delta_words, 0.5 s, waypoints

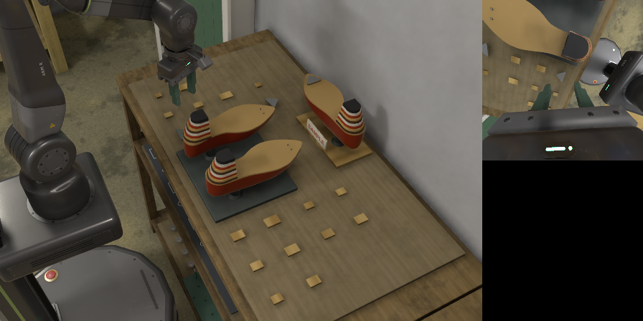R -140 881 981, 0 100 -1, -62 0 -79, 46. Base. Camera 1919, 0 76 66, 100 0 0

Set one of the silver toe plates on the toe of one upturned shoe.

R left 15 down 121 away 27 cw 25 B500500500
